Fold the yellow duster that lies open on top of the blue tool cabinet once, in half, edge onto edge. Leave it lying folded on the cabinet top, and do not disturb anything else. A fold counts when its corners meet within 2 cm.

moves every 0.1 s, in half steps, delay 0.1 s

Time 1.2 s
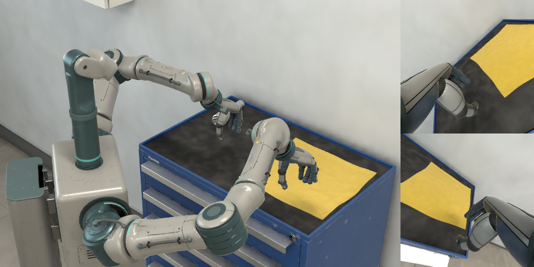C532 R563765619501600501582499557042t515519622i521576623m504577623r488581619l472583606e509726522 L521763677501600502429503429049t515485622i521421623m504421623r488419620l472416606e431725713

R574524503501498498500t499494500i500505499m500503500 L529532454498486499500t500499500i500499500m500499500e556468469
R557518504i500504500 L523524464500490500500t500504500i500498500e543476474
R534510503501498498500 L512514476500494500500
hold
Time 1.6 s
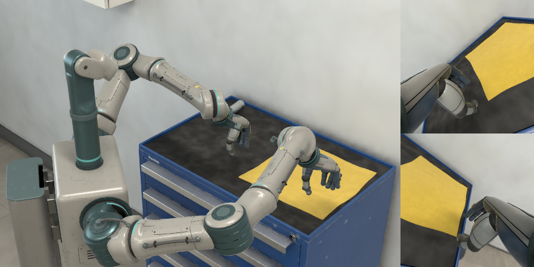C532 R578770620501600501581498559047t515517621i521579623m504579623r488581619l472582606e513731528 L527770667501600502436502423047t515482622i521421623m504421623r488419620l473418606e443718706

R500498500
hold
Ri500499500m500499500r500499500l500499500 L500500500i500502500m500501500r500501500l500501500
R502512507t501509500i500496500m500495500r500495500l500495501 L510512501t500491500i500505500m500505500r500505500l500505501
